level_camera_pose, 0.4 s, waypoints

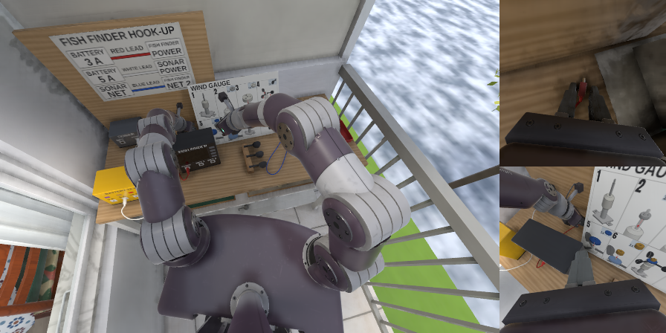R -125 583 514, -57 70 43, 59 -1 81, 0. L -316 790 673, 11 86 50, 97 0 -23, 26. Base. Camera 809, 0 87 49, 100 0 0
R469646378443570543559499581000 L421697418511586550597500477026 B500500500

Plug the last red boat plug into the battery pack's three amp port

L421698418511586550598500478000
